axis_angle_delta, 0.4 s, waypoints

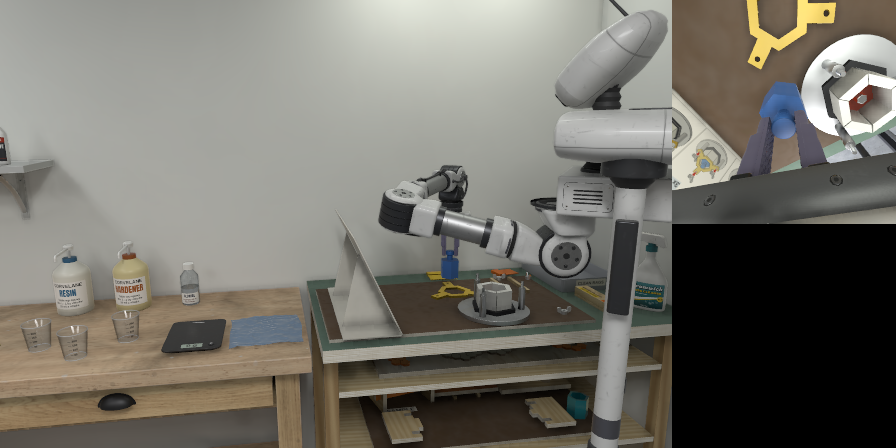R 575 -261 1005, 0 0 -100, -95 -30 0, 23. Base. Camera 89 1214 1416, 50 -84 -21, -86 -51 -3

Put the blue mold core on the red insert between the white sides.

position: -9.9 0.4 1.8; rotation: -0.01 0.13 -0.99 3.8; gripper: 1.7
base: 0.0 0.0 0.0
